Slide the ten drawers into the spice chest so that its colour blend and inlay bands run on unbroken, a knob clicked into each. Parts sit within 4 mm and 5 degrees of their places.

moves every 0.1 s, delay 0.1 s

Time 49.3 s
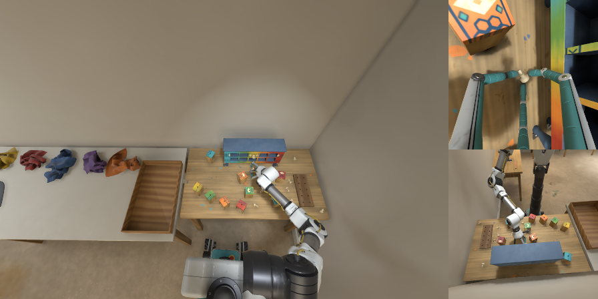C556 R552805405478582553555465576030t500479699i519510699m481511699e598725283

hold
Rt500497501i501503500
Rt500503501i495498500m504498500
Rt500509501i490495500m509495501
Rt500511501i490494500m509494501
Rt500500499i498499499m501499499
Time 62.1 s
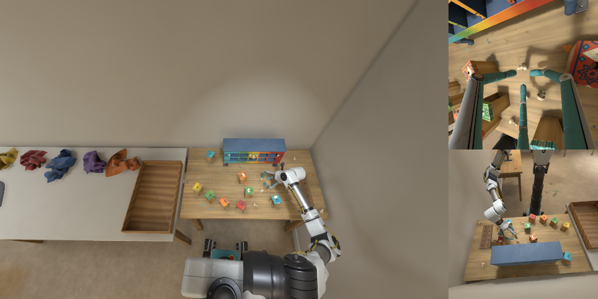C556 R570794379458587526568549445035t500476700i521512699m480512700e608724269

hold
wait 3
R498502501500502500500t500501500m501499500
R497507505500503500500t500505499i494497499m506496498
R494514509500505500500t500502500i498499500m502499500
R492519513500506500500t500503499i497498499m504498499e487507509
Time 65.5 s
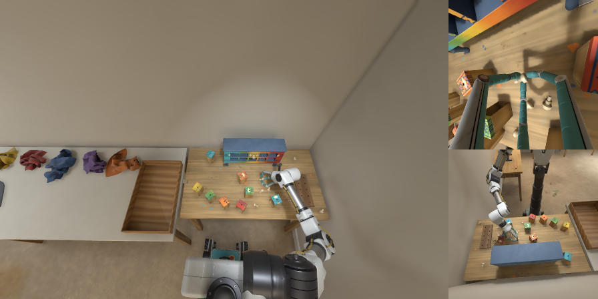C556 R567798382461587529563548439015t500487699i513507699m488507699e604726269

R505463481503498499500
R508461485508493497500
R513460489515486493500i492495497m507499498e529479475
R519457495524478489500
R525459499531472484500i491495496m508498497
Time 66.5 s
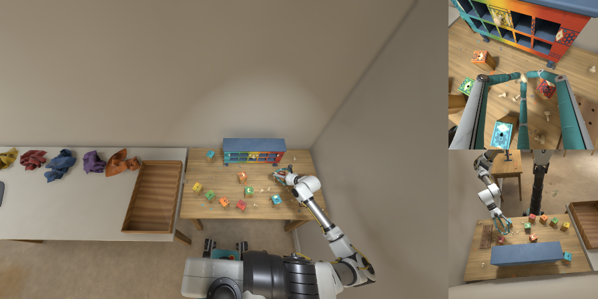C556 R583767379467573560593534511014t500487699i513507699m489507699e625709246

R530514508537474462500
R526522506533479464500
R519526504526485471500
R512524503518490479500
R506519502511495487500t500504499i490496497m508498498
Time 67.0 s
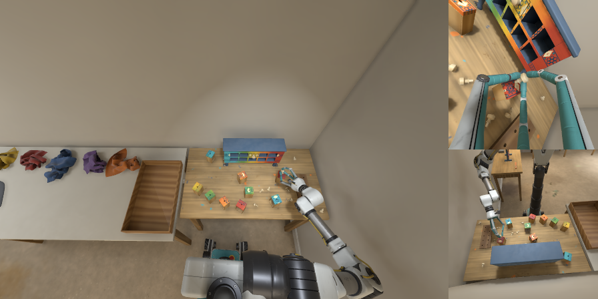C556 R596772384473552581583469547014t500487699i513506699m489507699e625710238

R503513501t500503499i491497497m506499498
R500508500i490496496
Ri490495496
hold
hold
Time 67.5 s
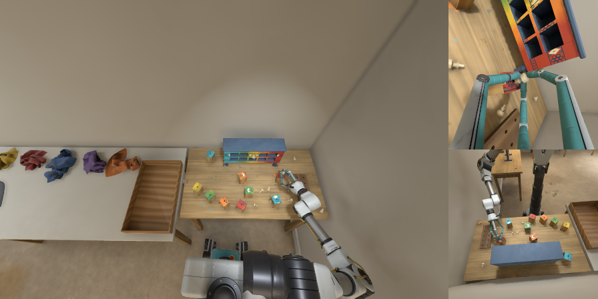C556 R598778385475547585576456547015t500487699i513507699m489507699e621715237

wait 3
Ri489495496
Rm507498497
hold
Rm508497498
Rt501504499
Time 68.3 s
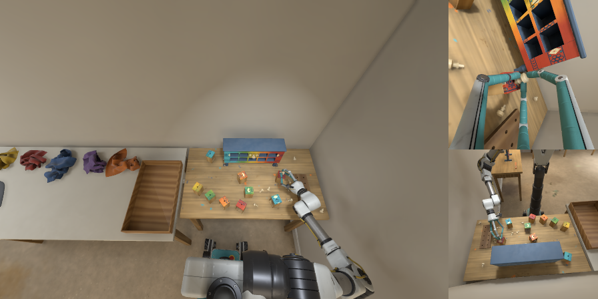C556 R598778385475547585576456547014t500487699i513507699m489507698e621715237

hold
hold
Rm508498497
R498500500499500500500
R498502501498501501500
R498503502498501502500
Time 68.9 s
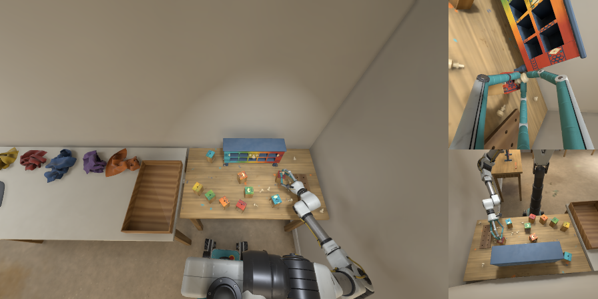C556 R598778385475548584577456547014t500487699i513507699m489507699e621715237

R498503502
R498503501499501501500
R498502501
R497501502
R498501502
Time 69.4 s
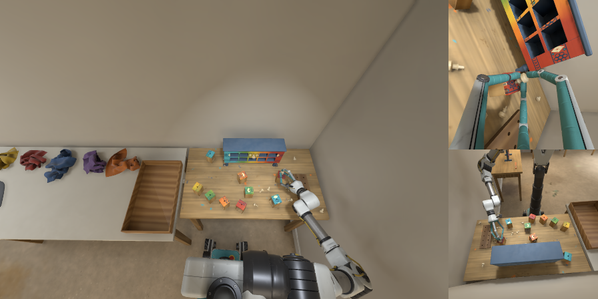C556 R598780386476549584578459547014t500487699i513507699m489507699e620716239

R498501502
R498501500503500501500
R498501498507500502500
R499503495511500503500
R500504494515500504500
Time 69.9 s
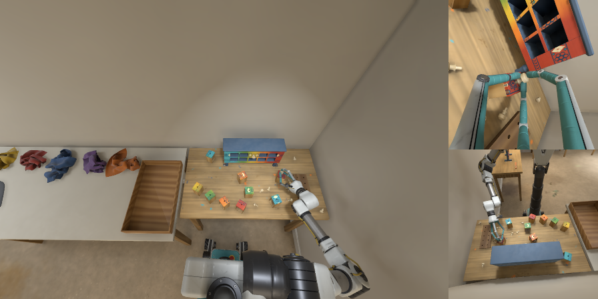C556 R598781387475546585579458546014t500487699i513507699m489507699e619717239

R501504494514500504500
R500504496
R499502498
R499501499501500500500
Rm508498498
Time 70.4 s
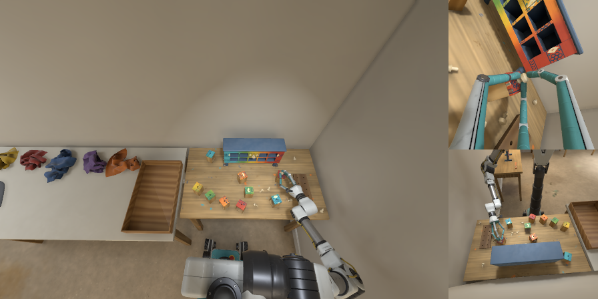C556 R598782386473531591580455539014t500487699i513507699m489507698e616720237

R499500499t501505499i488494496m509497498
Rt501505499
Rm508497497
Rt501503499i490496497m506498498
Rt500501500i496499499m502499500
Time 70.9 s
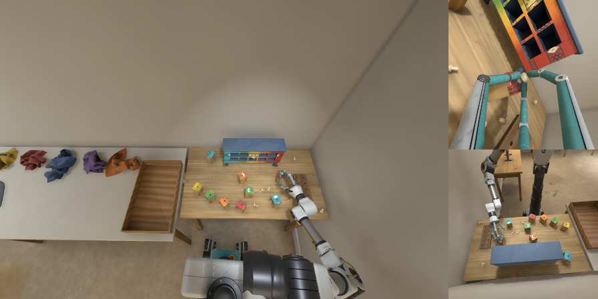C556 R598782386473531591580455539014t500488699i514507699m490508699e616720237

Rt500499500i500501500m499500500
Rt500498500i501500500m498501500
Rt500498500i501501500m498501500
Rt500497500i501501500m497501500
Rt500494500i503503499m494503500
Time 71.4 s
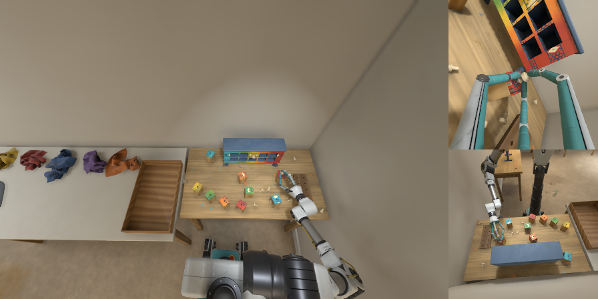C556 R598783386473531591580455539018t500486699i517508700m489509699e616720237

Rt500492500i506504499m490504500
Rt500492501i504503500m489504501
Rt500493500i501501500m490502501
Rt500494500m490501501
Rt500495501i499500500m491500502
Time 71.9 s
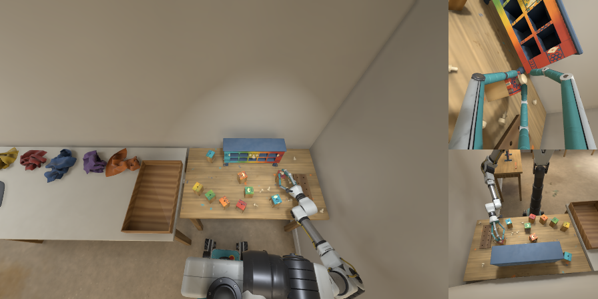C556 R598782387473531591580455539033t500478699i522512699m482513698e617720238

Rt500498501i499500500m494499502
R498500498t500504499i493497498m504495499
R498499498t500508498i489494497m509492497
R498498497t500508498m509492497
R499496495t500504499i497498499m504496499
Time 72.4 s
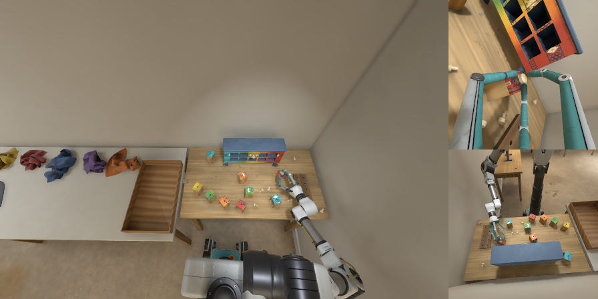C556 R598782386473531591580455539024t500480698i515509697m485510697e616720237

R500494492500500497500t500493502i509506503m492504503
R501492489499500492500t500492502i511507503m490506503
R500488489498499481500t500494502i508505502m492505502
R498484490496497469500t500499500i501500500m498501500
R495479494492495455500t500501500m501499500e488510489
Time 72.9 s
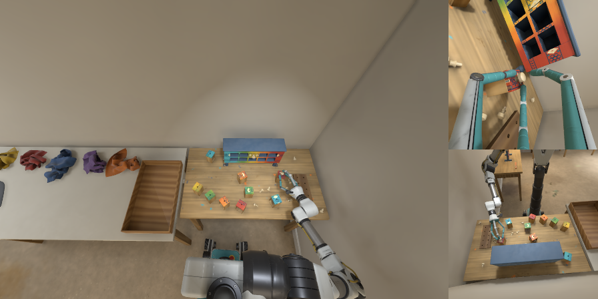C556 R599780383476535591576448540038t500475699i522513700m478513700e615721232

R495476499488493445500e497503504
R494475503484489441500
R494476506480485441500
R496478507476481445500
R497482506472476451500
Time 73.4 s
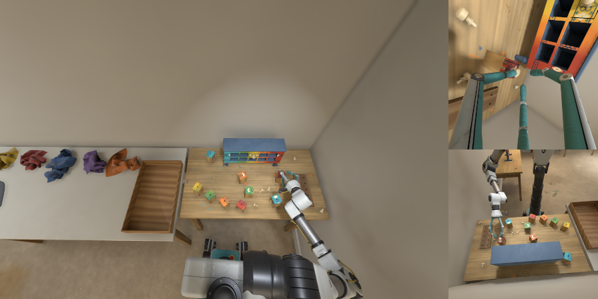C556 R598774383501560580515421559035t500476699i521512700m479512700e616721237

R499487505468471458500e522462567
R499491505465466465500e512467565
R499495506463460472500e504470562
R499497508462454479500e499472560
R500501509462448486500e493475558
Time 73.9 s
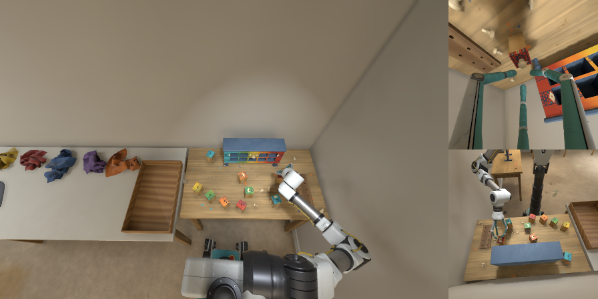C556 R599771384517584551444466576035t500476699i521512700m479512700e624706264

R500503510464445493500
R500504509468447498500
R499504508473452502500
R498504505480463503500
R498502503487475503500
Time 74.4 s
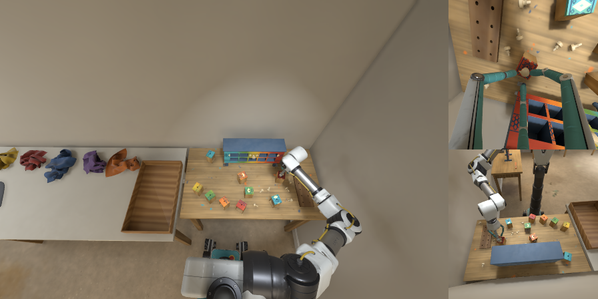C557 R599774385504599511402502521035t500476699i521512700m479512700e619697288

R498501500494486502500
R499499499
hold
R499498499500500500500
hold
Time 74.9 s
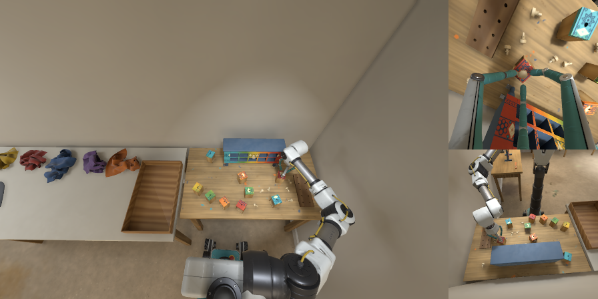C557 R599775385500600500400500497035t500476699i521512700m479512700e616696294

hold
hold
Rt500505500i495497500m505497500
R499499499t500511500i490494500m510494500
Rt500512500i489494500m511494500
Rt500504499i495497498m505497498
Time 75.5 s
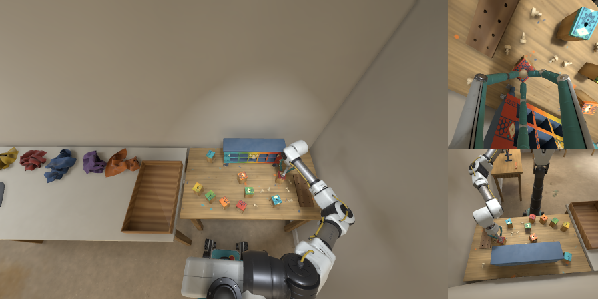C557 R599775385500600500400500498018t500485700i514508700m486508700e615696294

R499499499t500517494i479488491m521488491
Rt500501500i499500500m501499500
Rt500512496i485491494m516491494
Rt500497502i503502503m497502503
Rt500499501i501501501m499501501
Rt500501500i498500500m502499500
R499499499t500499501i501501501m498501501
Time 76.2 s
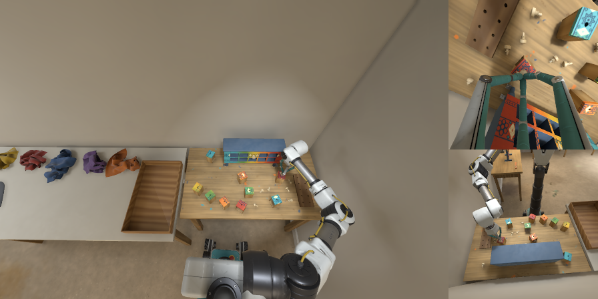C557 R599775385500600500400500498001t500492698i506503698m494503699e615696294

R499500499t500499501
R498501499
R498501498
R499501498
R499502498
R499504499
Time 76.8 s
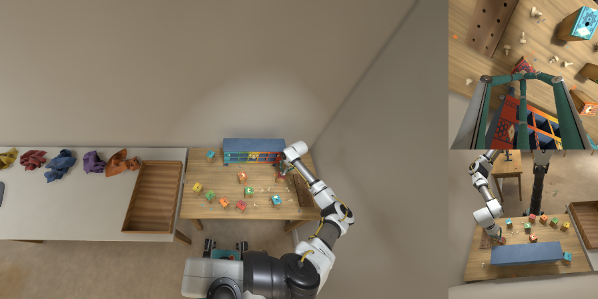C557 R598776385500600500400500498004t500491700i507504700m492504700e615696294

R499505499
R499506499
R499507499
R499508499
R500510498
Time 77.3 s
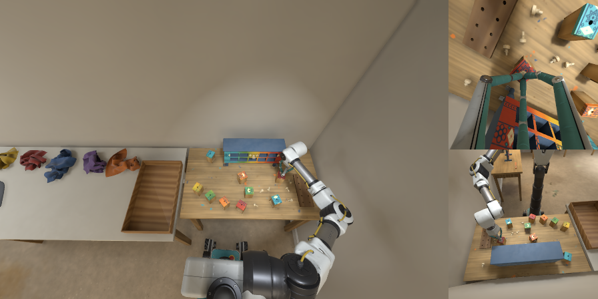C556 R599778385500600500400500498005t500491700i508505700m492504700e615697295

R500511499
R500512498
R500513499
hold
hold
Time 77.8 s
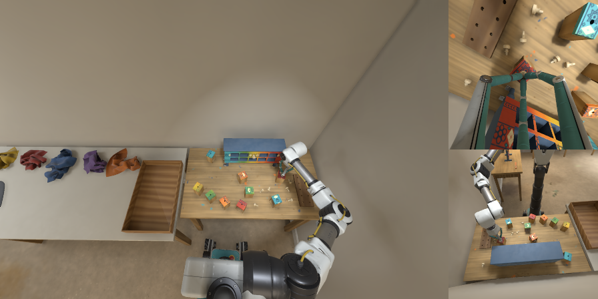C556 R600779387500600501400500498005t500491699i508505699m492505699e615698297

hold
R500502498t500492501i505503501m494503501
R499493498t500484501i511506501m487507501
R500490498t500481500i516509501m483510500
Rt500492500i509505500m491505500
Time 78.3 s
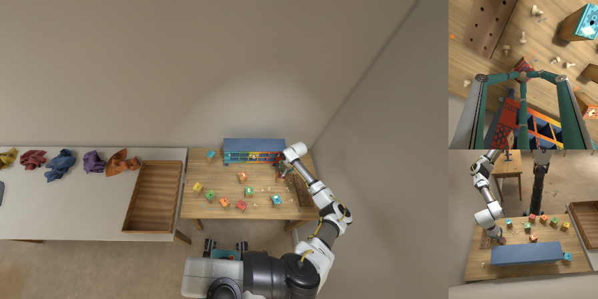C557 R599779385500600499400500498027t500479700i516509700m483510700e615698295

Rt500500499i502501500m498501500
R497496498500499499500t500503500m502499500
Rt500502500m502499500
hold
R499499499
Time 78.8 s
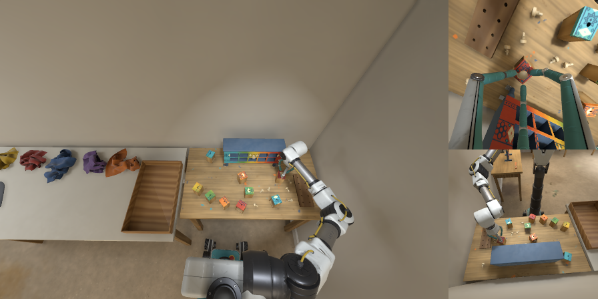C557 R598777385500600500400500497036t500476700i521512700m479512700e615697294

R499501499
R499505499
R499509499500499500500
R499511499
R499511499
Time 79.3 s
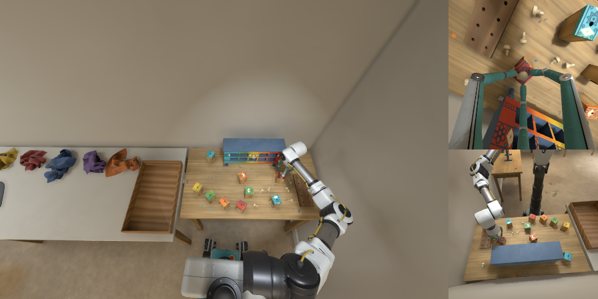C557 R599779385500600500400500496035t500476700i521512700m479512700e614697294

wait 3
R499499498
hold
hold
Rt500506500i495497500m505497500
Rt500512500i490494500m510494500
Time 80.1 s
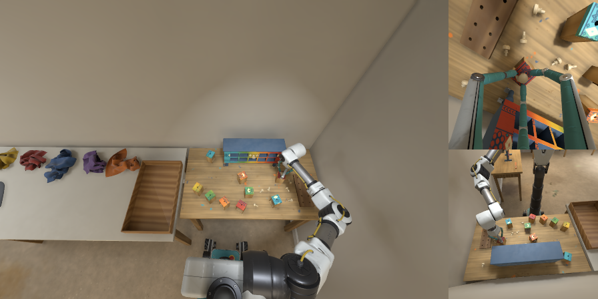C557 R599782385500600500400500496035t500476700i521512700m479512700e614698294

Rt500512500i489494500m511494500
Rt500505499i493496498m507496498
Rt500510495i486492493m514491493
Rt500516492i479487489m522487489
Rt500517493i478488490m522487490
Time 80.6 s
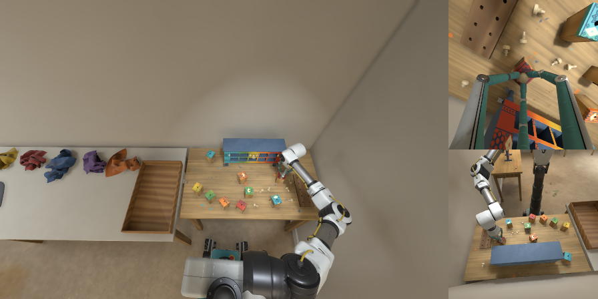C557 R599782385500600500400500496018t500485699i513508700m486508700e614698294

Rt500517494m522487490
Ri478488490m523486489
Rt500517494
R499496499i477487490m524485489
R499492499t500518494
R498486499501499500500i476487489m525485488
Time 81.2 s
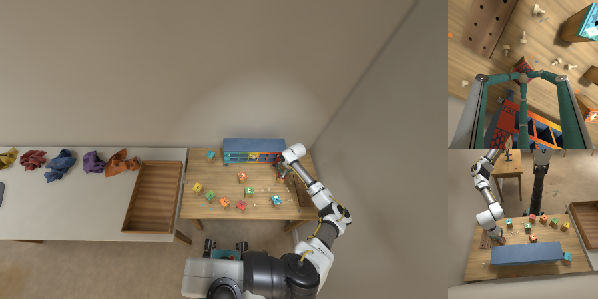C557 R599782384500600500400500496016t500486698i513507699m487508699e614698294

R497479497503497499500
R495474494508493498500
R493471490513487497500
R490473486519480495500
R487478483524474492500
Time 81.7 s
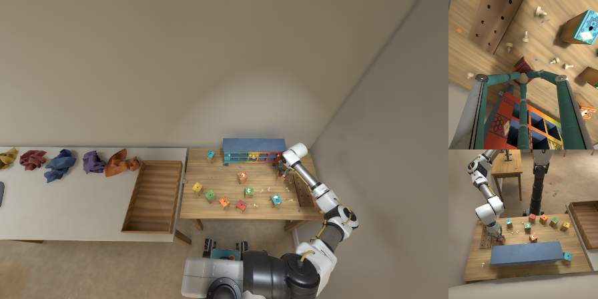C557 R598774384502600508401503489016t500486698i513507699m487508699e619696289

R484484480527470488500
R482489479529469485500
R481492480530469481500
R480494481530470478500
R480496483530471475500
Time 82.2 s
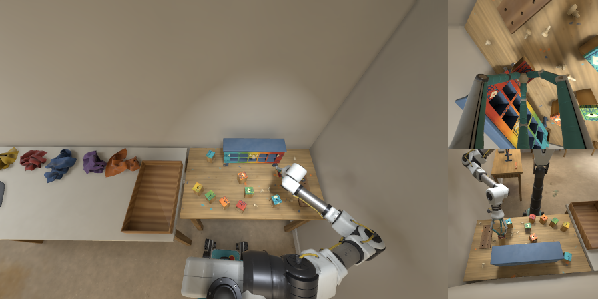C556 R593767380509588547416532456016t500486698i513507699m487508699e631692267

R481497484529473473500
R481500486529476470500
R482501488529479468500
R481503490529481465500
R482504492529484464500e486529492
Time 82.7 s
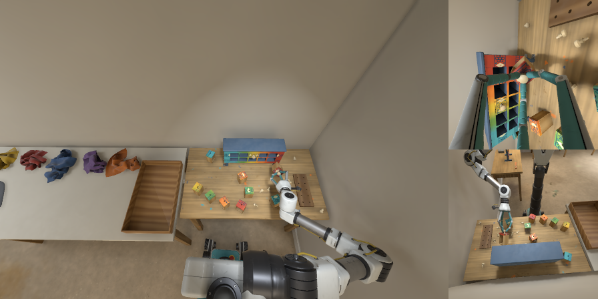C556 R586764376514555583459579454016t500486698i513507699m487508699e632696253

R483504495528488464500e482531499
R484504499526491466500
R486503504523494470500
R489502508518497477500
R493500510512498485500
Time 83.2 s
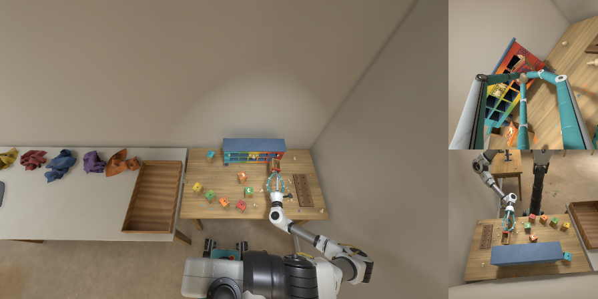C556 R580764376515512598512598487016t500486698i513507699m487508699e624710252

R496498509506499492500
R498498506503500496500
hold
hold
hold
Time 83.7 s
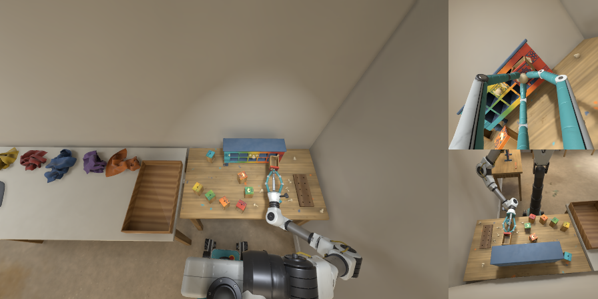C556 R578763379514499599526597498016t500486698i513507699m487508699e620715255

hold
hold
Rt500517494m525484488
hold
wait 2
R499497502498499498500
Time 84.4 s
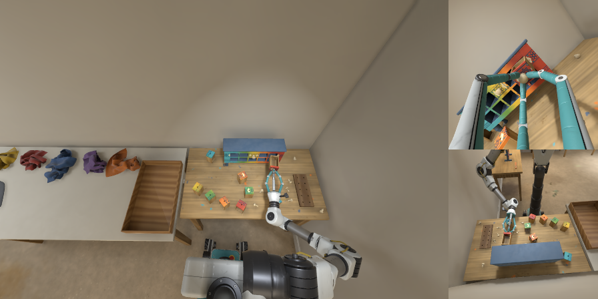C556 R578763380514498599526597498016t500486698i512507699m487507699e620715255

R499495504496499497500
R499495506496499497500
R499497506
R499498506
R499498506
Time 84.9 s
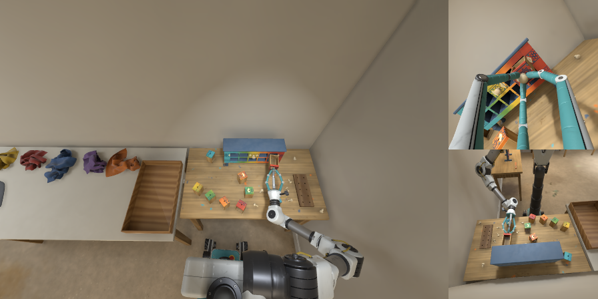C556 R578763382513502599529596494016t500486698i512507699m487507699e621714256

R498498505
R496499503
R496499502
R496499502
R499498504500498500500
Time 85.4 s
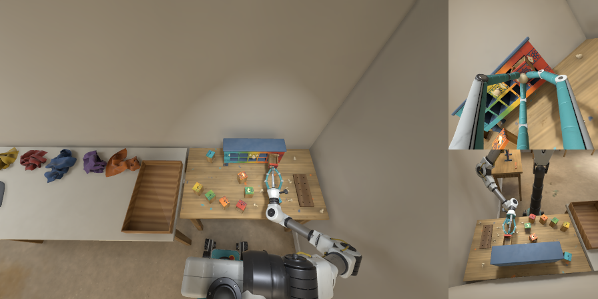C556 R578763384513502599529596494016t500486698i512507699m487507699e620715257

R501498505500497500500
R502498504
hold
hold
R499498499
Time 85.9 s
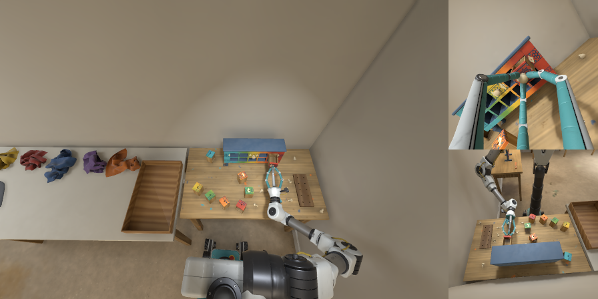C556 R578763386511502599529596495016t500486698i512507699m486507699e621714258

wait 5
R498498499
Rm526484487
hold
hold
R503498504501497500500
R507499511501494500500
R509499521500493500500
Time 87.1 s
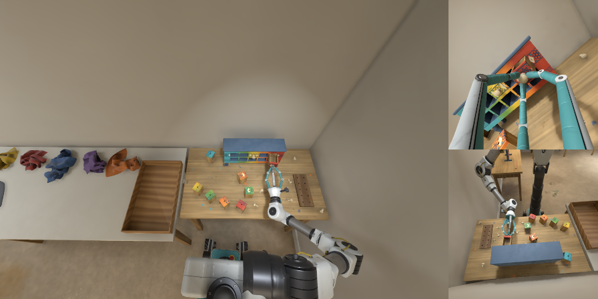C556 R578762387509502600529596496016t500486698i512507699m487507699e621713258

R508500529500493500500
R506500535500495500500
R503500537500496500500
R500499532
R499498524
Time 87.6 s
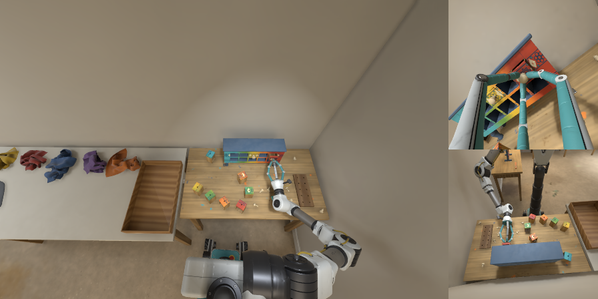C556 R581763400501502600529596498016t500486698i512507699m487507699e620712265

R499498515
R499498509
R499498505
hold
hold
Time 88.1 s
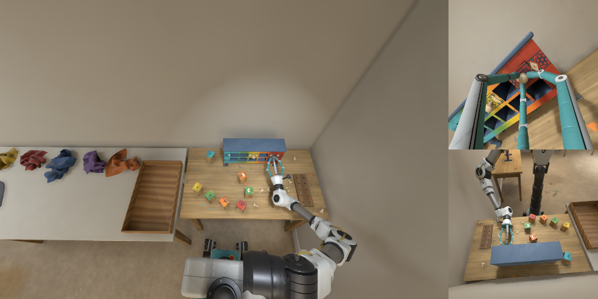C556 R581763406500502600529596498016t500486698i513507699m487507699e618713269

hold
Rt500508498i488494496m513492495
Rt500501500i500500501m500500501
Rt500499500i501500500m499500500
Rt500499500i501500500m499501500
Rt500498499i501501499m499501499
Rt500497500i502501500m498501500
Rt500494500i505503500m495502500
Rt500495501i505503500m496502500
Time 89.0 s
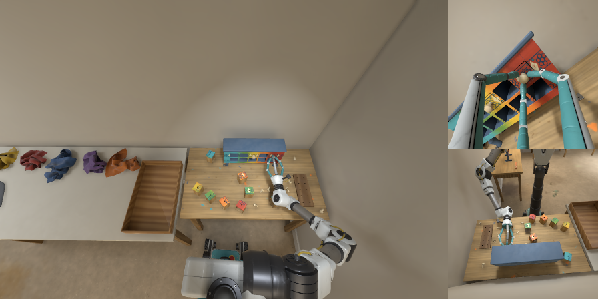C556 R581763406500502600529596498024t500482698i516509699m483510699e618713269

Rt500496501
Rm499501500
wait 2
R498498497
R498498494
R498499487497501503500e507495494
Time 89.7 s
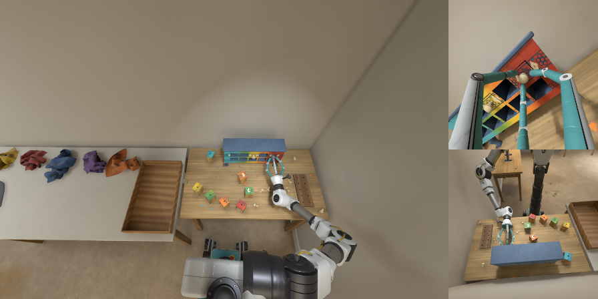C556 R581763406500502600529596498034t500477699i520511699m480512699e618713269

R497501479494502508500
R495504471488504516500
R492508464482507526500
R490510461477513535500
R488512460473518541500e512488481
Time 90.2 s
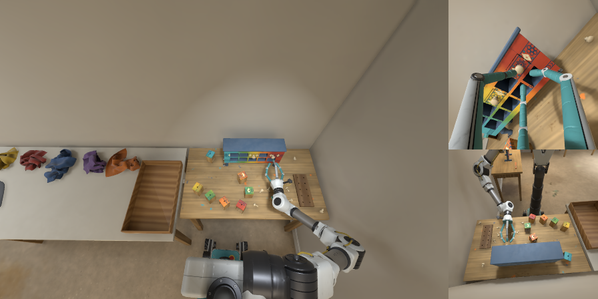C556 R580766395504518598507598481034t500477699i520512699m480512699e622710263

R486515461471523544500e509490490
R486518461470528544500e506492498
R485521461470533542500
R486520461470538538500
R486521463471540534500
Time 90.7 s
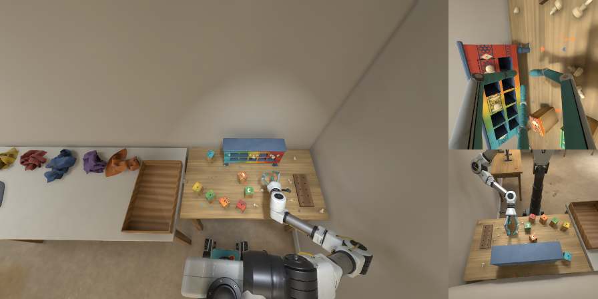C556 R575776378513562578437566458034t500477699i520512699m480512699e625707259

R486522465472542529500
R489522471476539523500
R491522479480533517500
R495519487486523510500
R497515494492514505500
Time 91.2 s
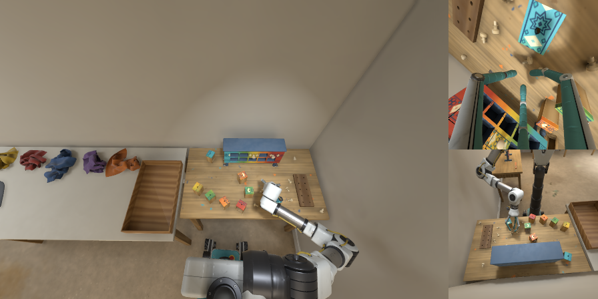C556 R572788363517590541403524489034t500477699i520512699m480512699e619714265

R499510498
hold
hold
R499499499500500500500
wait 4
R501502499t500501500i499500500m501499500
R502506499t500507498i492496498m508496498
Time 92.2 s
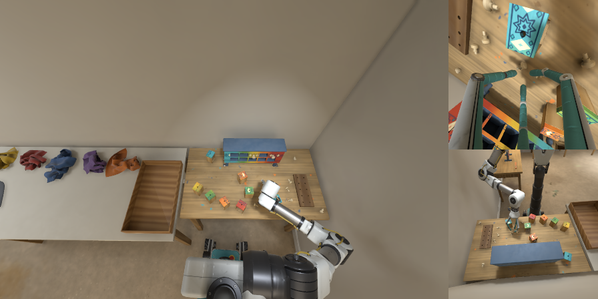C556 R572791362518592535402520496034t500477699i520512699m480512699e616717267

R505512499500500501500t500502500i499500500m501499500
R506517500t500504499i495497499m505497499
R508521501t500498501i503501501m497501501
R507522502t500498501i502501501
R505520503m497502501
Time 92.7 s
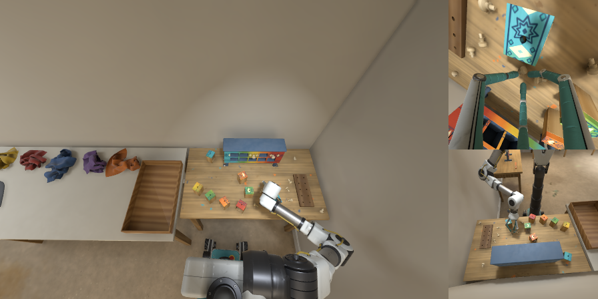C556 R574797362517592535402520496024t500481699i516509698m484509698e616717265

R504517504
R503512503
R501507502
R500503501
hold
